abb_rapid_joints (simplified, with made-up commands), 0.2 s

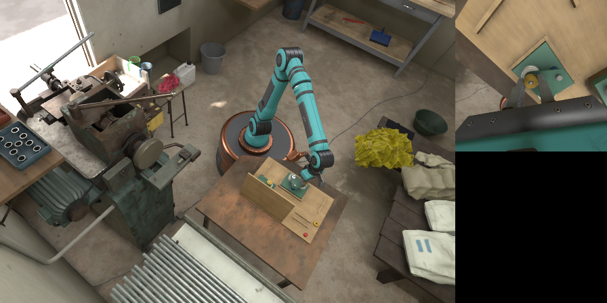R joints -50 0 109 0 71 167, 434 445 874, 0 0 -100, 89 -46 0, 27. Base. Camera 1303 383 2077, -52 -25 -82, -58 80 13
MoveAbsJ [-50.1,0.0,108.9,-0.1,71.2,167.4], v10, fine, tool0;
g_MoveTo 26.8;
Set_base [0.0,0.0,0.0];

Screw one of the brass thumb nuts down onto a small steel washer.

MoveAbsJ [-50.1,0.0,108.8,-0.2,71.3,150.2], v10, fine, tool0;
g_MoveTo 36.8;
